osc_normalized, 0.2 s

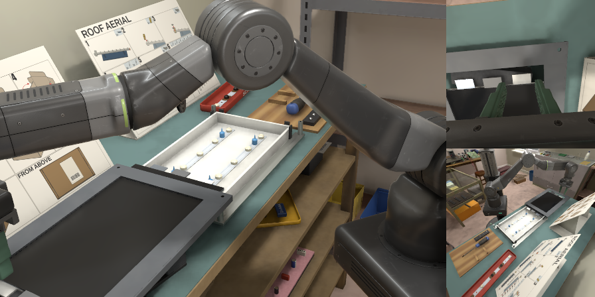R 120 722 97, -1 1 -100, 77 63 0, 43. Base. Camera -507 599 549, 83 -30 -47, -36 -93 -4

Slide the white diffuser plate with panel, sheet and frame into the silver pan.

[0.004, -0.003, -0.011, 0.000, 0.000, 0.000, 0.22, 0.000, 0.000, 0.000]
